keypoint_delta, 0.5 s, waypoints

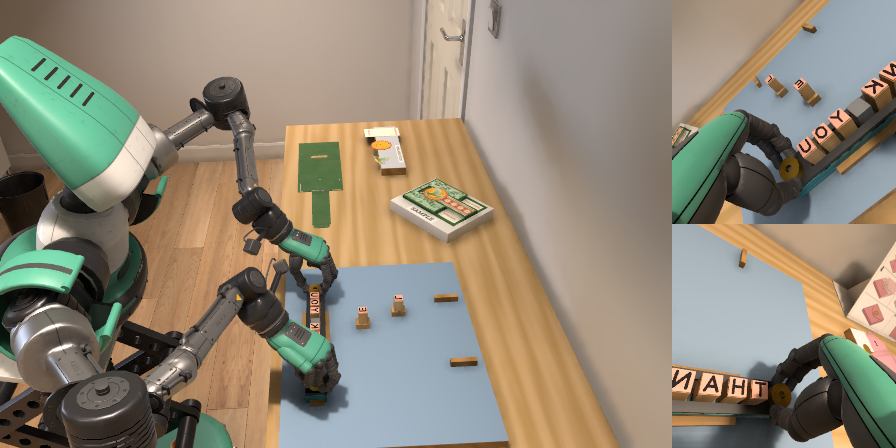R -63 840 745, 4 100 -1, 93 -4 -37, 18, tips 12 30 124, 24 61 125, 6 63 126, -10 42 56, -22 41 51. L -72 840 996, 6 100 0, -99 6 12, 17, tips 17 -30 124, 25 -64 126, 6 -61 124, -10 -42 56, -22 -42 51. Base. Camera 899, -2 56 83, 100 3 0

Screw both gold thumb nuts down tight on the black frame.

R500499501514500498480502499t508527490i497486495m500484493r500500500l500501500 L500501501516498501483500493t499472489i497518494m500511495r500499500l500500500 B500500500
